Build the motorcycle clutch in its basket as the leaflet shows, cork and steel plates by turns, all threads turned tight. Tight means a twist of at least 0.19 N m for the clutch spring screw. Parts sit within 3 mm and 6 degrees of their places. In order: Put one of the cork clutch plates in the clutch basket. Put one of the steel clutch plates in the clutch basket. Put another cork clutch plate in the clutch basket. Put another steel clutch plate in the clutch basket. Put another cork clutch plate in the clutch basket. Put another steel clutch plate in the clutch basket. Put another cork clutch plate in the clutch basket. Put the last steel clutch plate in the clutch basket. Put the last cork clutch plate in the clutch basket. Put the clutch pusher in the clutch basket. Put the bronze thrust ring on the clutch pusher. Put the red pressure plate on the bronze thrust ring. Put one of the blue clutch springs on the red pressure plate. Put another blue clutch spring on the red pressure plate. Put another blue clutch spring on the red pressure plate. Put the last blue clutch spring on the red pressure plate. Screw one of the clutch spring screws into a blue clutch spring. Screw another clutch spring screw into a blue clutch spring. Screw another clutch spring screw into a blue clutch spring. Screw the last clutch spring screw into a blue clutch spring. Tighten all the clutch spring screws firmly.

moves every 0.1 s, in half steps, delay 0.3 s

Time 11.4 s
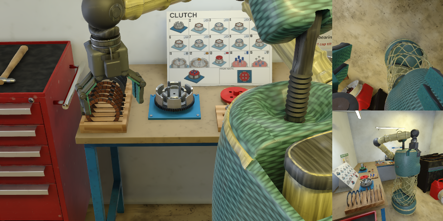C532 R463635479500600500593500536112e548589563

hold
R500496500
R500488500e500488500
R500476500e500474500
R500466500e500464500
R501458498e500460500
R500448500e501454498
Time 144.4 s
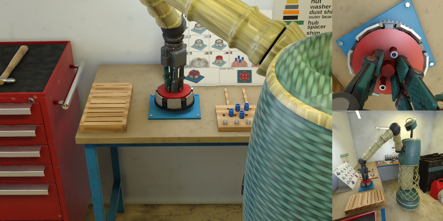C532 R500699616500600500571500429024e481565524

R516436491500496500500
R534442482500492500500e515454480
R563468468500486500500e523454493
R585494459500480500500e535452508
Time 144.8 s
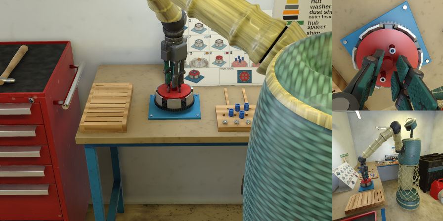C532 R501692616500600500571500429024e481562523

R595506456500476500500e544452519
R595508454500476500500e549456523
R594510451501476498500
R594514453499476497500
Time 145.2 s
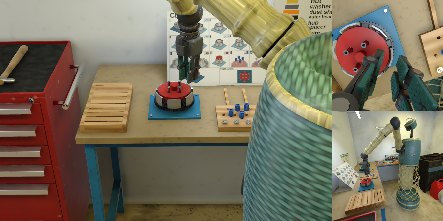C532 R516686609499600500579501439024e487551521

R593522455499478497500
R588532458501480498500e570474551
R568548466500484500500e563492559
R546562477500488500500
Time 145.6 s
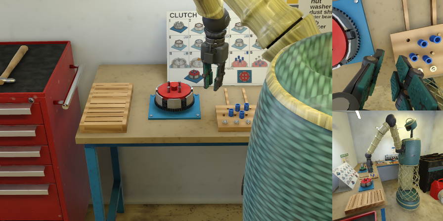C532 R537689599500600500589501455024e500540528

R523560489
R506546496
R501522498501500498500
hold
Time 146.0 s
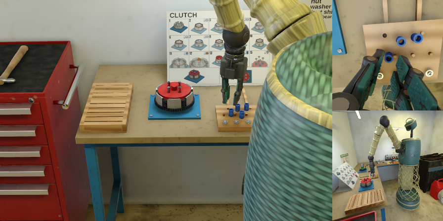C532 R550701592499600501594501465024e516538541

hold
R501498498
R500502500
R498510499
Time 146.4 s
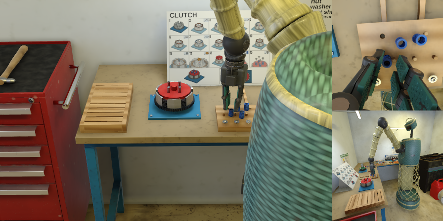C532 R550705592500600501594500465024e518541546

R498516499
R498518499498498499500
R498516499
R498510499
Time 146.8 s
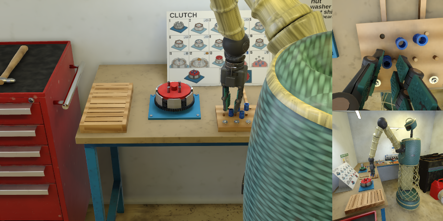C532 R550707592500600501594500465024e519541547

hold
hold
R498498499499500502476
R498498499
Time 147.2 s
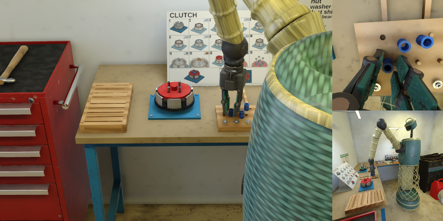C532 R550710592500600500594499466024e519544549

hold
hold
R501494498
R501472498
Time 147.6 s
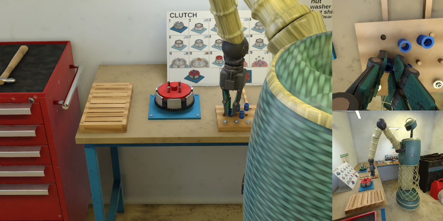C532 R550710592500600499594500466013e519544550

R497446501e475474456
R485426506503496499500e458470435
R468418513501492498500e451470427
R453416522500488500500e449478426
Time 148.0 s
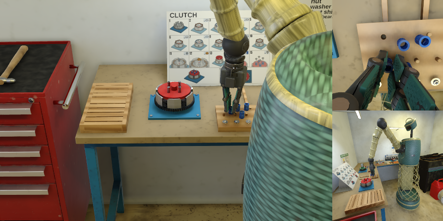C532 R550706593499600499594500465013e519542548

R439424530500486500500
R425446540500484500500
R413466547500484500500
R408486549500484500500e459528484
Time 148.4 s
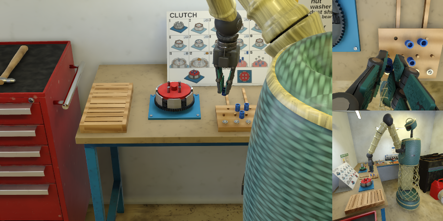C532 R542688596500600500596500472013e509535533

R405496551499484502500e460534493
R406500549501484503500e466536499
R406500549502484501500
R411500544502486501500
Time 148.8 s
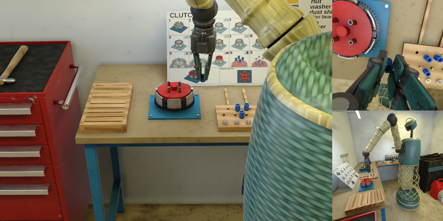C532 R523682606500600500599500484013e499538524

R421502541501488503500
R441510531501490503500e485530512
R462522519
R482532509502496501500
